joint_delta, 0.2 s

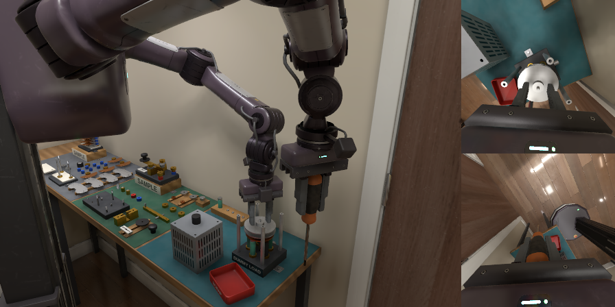R joints 115 53 -127 115 -69 7 -122, 431 -250 334, 0 0 -100, -100 -1 0, 29. L joints 70 12 -105 73 -66 -14 57, 456 26 138, 0 0 -100, 100 -7 0, 37. Torso joints 944. Base. Camera 116 -721 647, 30 88 -36, 94 -33 -1

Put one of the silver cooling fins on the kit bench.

R500500500500500500500471 L494499497493507498495500 B500500500
